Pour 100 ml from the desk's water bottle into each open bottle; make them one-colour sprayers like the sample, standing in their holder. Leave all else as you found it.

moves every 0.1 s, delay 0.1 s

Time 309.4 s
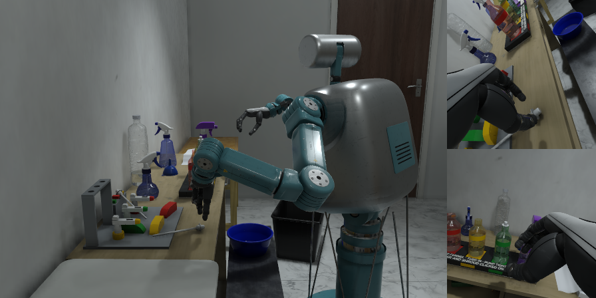C513 R523571663459577452409466523032t515524624i521570625m504571625e622582704 L483609518499600500536500407017t515476624i515430626m507457574e556582493

L499518502
L499515501
L500512500
L500510500
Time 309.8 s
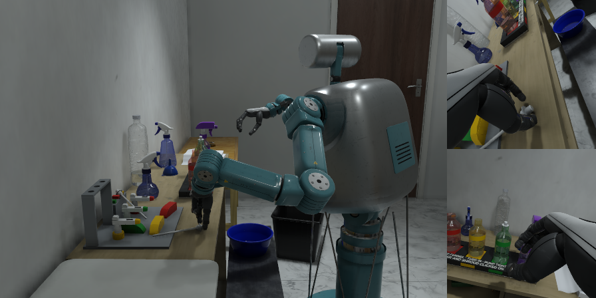C513 R523571663459577452409466523032t515524624i521570625m504571625e622582704 L483616518499600500537500407017t515476624i515430626m507457574e557585495

L500506500
hold
hold
Lt500498500i500503500
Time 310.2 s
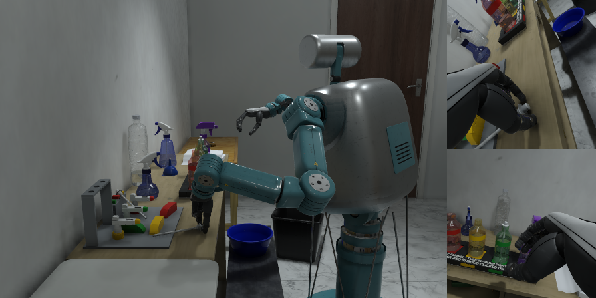C513 R523571663459577452409466523032t515524624i521570625m504571625e622582704 L483617518499600500537500407017t515476624i515430626m507457574e558585495

Lt500495500i500506500
hold
Lt499496500i500506500
Lt500496500i501506500
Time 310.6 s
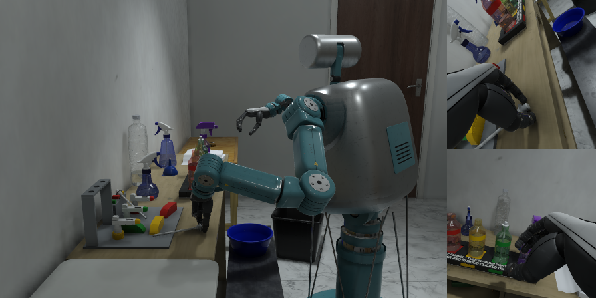C513 R523571663459577452409466523032t515524624i521570625m504571625e622582704 L483617518499600500537500407009t515471624i515436626m507457574e558585495

Lt500496500i501506500
Lt500496500i501506500
Lt500496500i501506500
Lt500496500i501506500
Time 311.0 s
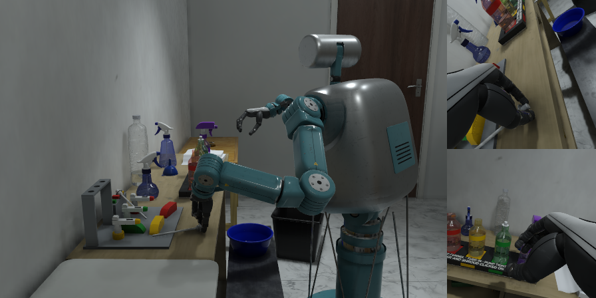C513 R523571663459577452409466523032t515524624i521570625m504571625e622582704 L483617518499600500537500407002t515467624i516443626m507457574e558585495

Lt500499500i500503499
Lt500495498i500507497m500500498
Lt501490497i501510496m500500497
Lt501489496i502510496m500500497
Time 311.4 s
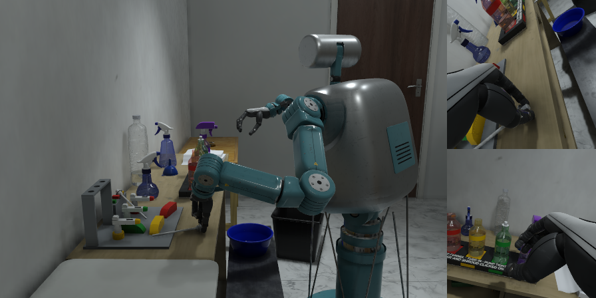C513 R523571663459577452409466523032t515524624i521570625m504571625e622582704 L483617518499600500537500407001t515467624i516445625m507456573e558585495

Lt501488497m500500497
Li502510497m500500497
Lt501489497m500500497
Lm500500497
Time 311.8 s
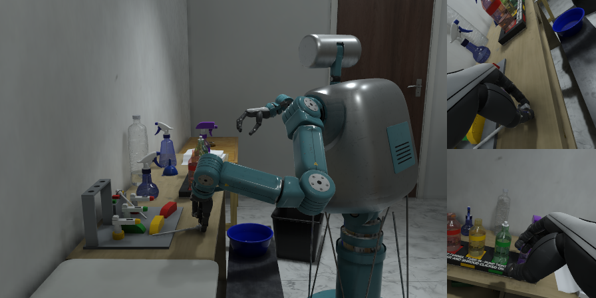C513 R523571663459577452409466523032t515524624i521570625m504571625e622582704 L483617518499600500537500407000t515465624i517444626m507456569e558585495

hold
Lt501490497i501511496m500500497
hold
Lm500500497
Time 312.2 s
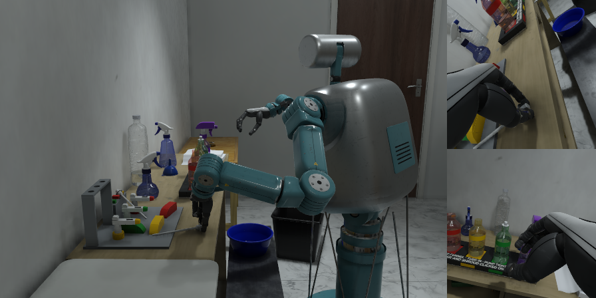C513 R523571663459577452409466523032t515524624i521570625m504571625e622582704 L483617518499600500537500407000t515465624i516445626m507456566e558585495

hold
hold
L501492500m500499498
L500483500
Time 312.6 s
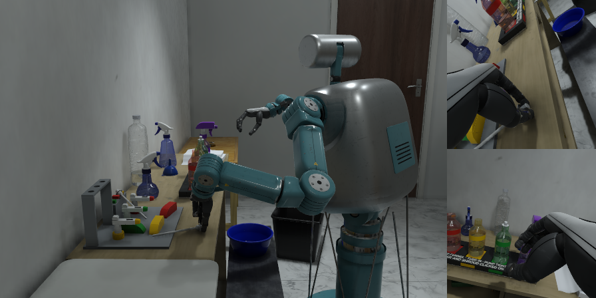C513 R523571663459577452409466523032t515524624i521570625m504571625e622582704 L483616518499600500537500407000t515465624i516445626m507456564e558585495

L500474501
L499469503501499499500
L497464514506496496500
L493461527512492493500
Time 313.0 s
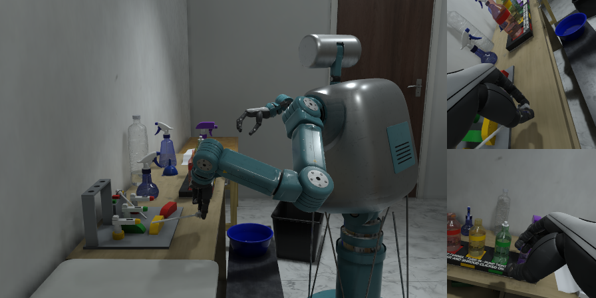C513 R523571663459577452409466523032t515524624i521570625m504571625e622582704 L483603521501600503540503408000t515465624i516445626m507455563e554581493

L489465540517489490500e478495501
L487471549520488487500
L487475553521489485500
L486477555521491484500
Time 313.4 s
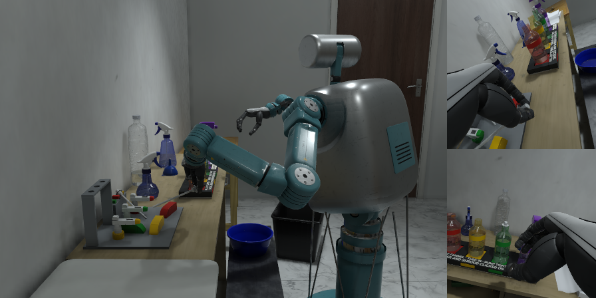C513 R523571663459577452409466523032t515524624i521570625m504571625e622582704 L478590540515594531555518419000t515465624i516445626m507455563e544580494

L487476555520492484500
L487475555519493484500
L488473554518495483500
L489471553518497483500
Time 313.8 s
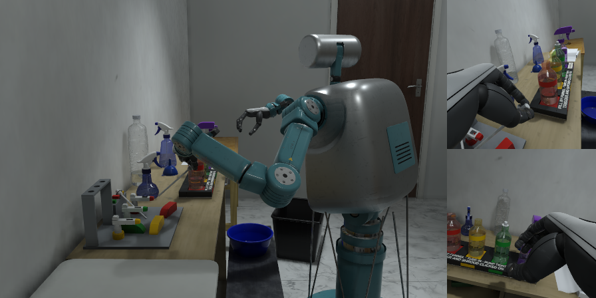C513 R523571663459577452409466523032t515524624i521570625m504571625e622582704 L472579564531577557567524430000t515465624i516445626m507455563e533580498

L490469552517498483500e472490510
L491467552516499483500e471486510
L493465551514500482500e469482511
L494463550513502482500
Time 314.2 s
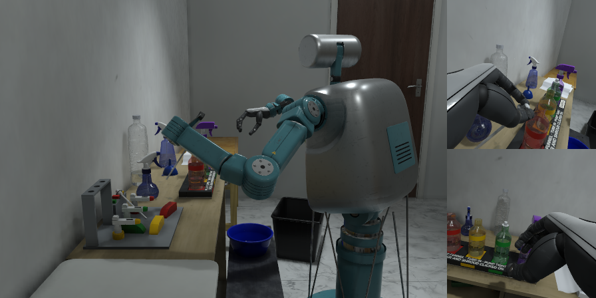C513 R523571663459577452409466523032t515524624i521570625m504571625e622582704 L469564586546552572574522436000t515465624i516445626m507455563e520574502

L497461548513503482500
L499460546512504482500
L501465539509504485500
L502471532506504487500
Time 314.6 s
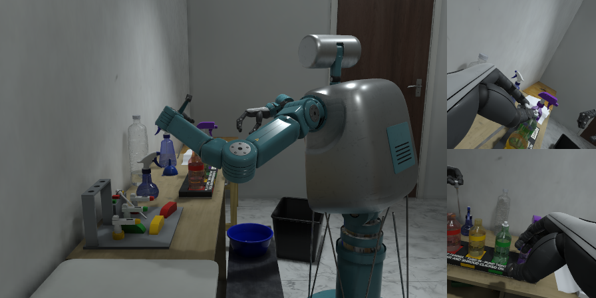C513 R523571663459577452409466523032t515524624i521570625m504571625e622582704 L468547605561527575574514434000t515465624i516445626m507455563e507563508

L503474527505504489500
L503477526505504489500
L505481526504505489500e486505522
L507483526503505488500e486519529
